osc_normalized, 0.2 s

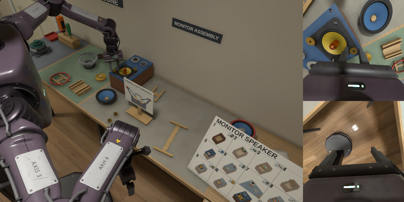R 302 -312 193, 0 0 -100, 0 -100 0, 110. L 516 393 149, 0 0 -100, -98 19 0, 32. Base. Camera 213 -673 979, 33 62 -71, 89 -45 2

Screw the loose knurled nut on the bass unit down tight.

[0.000, 0.000, 0.000, 0.000, 0.000, 0.000, -1.00, 0.000, 0.004, -0.004, 0.000, 0.000, 0.000, 0.33, 0.000, 0.000, 0.000]
